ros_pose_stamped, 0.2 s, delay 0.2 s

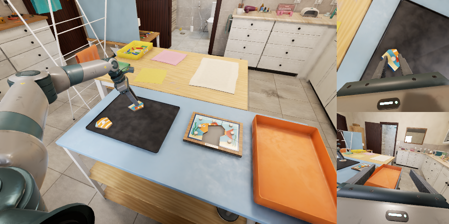R 339 -449 272, 93 36 -7, 36 -93 -3, 128. L 703 530 46, 23 -29 -93, -77 -64 1, 38. Base. Head 26 43. Camera 127 37 637, 66 32 -68, 44 -90 0
right_pose: {position: {x: 0.3392, y: -0.4489, z: 0.2724}, orientation: {x: -0.722, y: -0.125, z: -0.668, w: 0.135}}
right_gripper: {position: 0.1280}
left_pose: {position: {x: 0.7031, y: 0.5304, z: 0.0462}, orientation: {x: 0.889, y: -0.418, z: 0.169, w: 0.083}}
left_gripper: {position: 0.0376}
base: {forward: 0.0000, left: 0.0000, turn_left: 0.000}
head: {pan: 0.453, tilt: 0.744}

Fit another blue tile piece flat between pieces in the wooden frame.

right_pose: {position: {x: 0.3394, y: -0.4486, z: 0.2725}, orientation: {x: -0.721, y: -0.124, z: -0.668, w: 0.135}}
left_pose: {position: {x: 0.7036, y: 0.5299, z: 0.0315}, orientation: {x: 0.889, y: -0.417, z: 0.170, w: 0.083}}
head: {pan: 0.450, tilt: 0.744}
